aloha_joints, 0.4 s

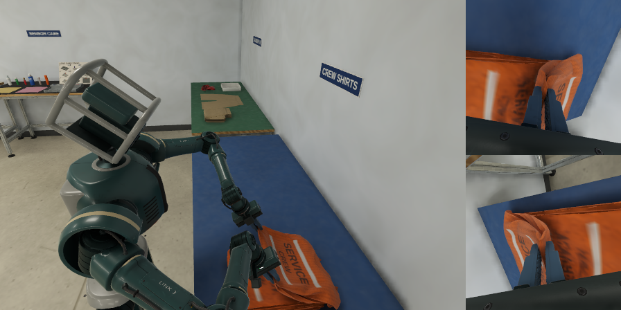R joints 75 39 -97 111 -139 72 -9, 503 -127 975, 53 1 -85, -84 -3 -53, 8. L joints 82 34 -105 110 -137 72 1, 498 111 975, 54 2 -84, 84 2 54, 7. Torso joints 505. Base. Camera 285 -693 1756, 11 87 -47, 99 -12 1
[1.435, 0.589, -1.841, 1.927, -2.397, 1.256, 0.019, 0.06, 1.308, 0.679, -1.687, 1.938, -2.434, 1.255, -0.163, 0.07, 0.505, 0.000, 0.000, 0.000]

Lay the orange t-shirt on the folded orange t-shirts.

[1.349, 0.594, -1.890, 2.009, -2.547, 1.295, 0.137, 0.00, 1.216, 0.705, -1.737, 2.027, -2.596, 1.271, -0.052, 0.07, 0.505, 0.000, 0.000, 0.000]
